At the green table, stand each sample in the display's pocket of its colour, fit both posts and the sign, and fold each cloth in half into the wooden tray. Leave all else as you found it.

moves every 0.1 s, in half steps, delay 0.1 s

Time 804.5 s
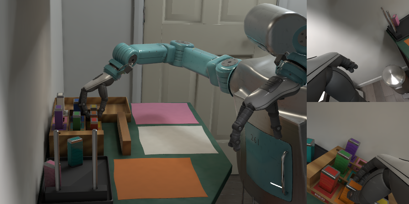C518 R457626600502595468401497484019t515529624i521562625m504562625e530590672 L559589471500600500588500547096t515512623i521394624m504394625e627565431

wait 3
Ri500493498m500496499
Rt500506498i500497499m500498499
Rt500499500i500501500m500500499
Rm500501500
Rt500498500i500502500m500502500
Rt500498500i500502500m500502500
Rt500496500i500504500m500504500
Rt500496500i500506500m500506500
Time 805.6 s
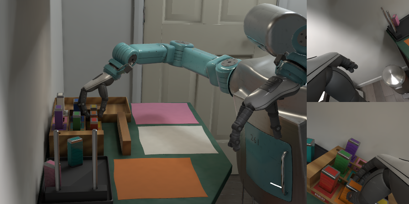C518 R457626599503595468401497484025t515526624i521565625m504565625e529590672 L559589471500600500588500547096t515512623i521394624m504394625e627565431

hold
hold
hold
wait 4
R501494503
R501484503
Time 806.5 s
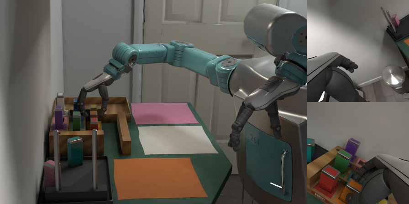C518 R457626600503595468401497484033t515523624i521571625m504571625e529590672 L559589471500600500588500547096t515512623i521394624m504394625e627565431

R500472500
R499460497
R500446500
R500436500
R500452500
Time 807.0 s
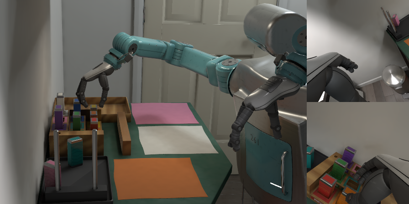C518 R457616600502595468401497484033t515523624i521571625m504571625e528590671 L559589471500600500588500547096t515512623i521394624m504394625e627565431

R500480500
hold
hold
R500500496499496502500t500499500i500501500m500502500
R499500493501492503500
R500500489503486503500i500501500
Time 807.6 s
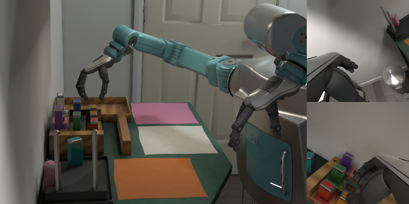C518 R457611599502595468401497483034t515522624i521571625m504571625e527590670 L559589471500600500588500547096t515512623i521394624m504394625e627565431

R499498487505482504500
R500498485507480505500
R501498483506476507500
R499498482506476507500
R499498482506476507500
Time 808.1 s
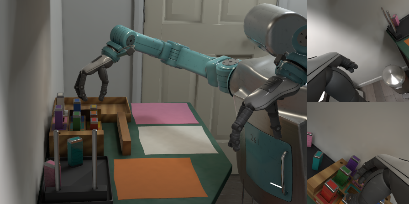C518 R457611596503596473406494467036t515522624i521572626m504573626e524591669 L559589471500600500588500547096t515512623i521394624m504394625e627565431

R501496483506476507500
R502496481506476507500
R499498482504476506500
R499498482505476504500
R501498483507476505500
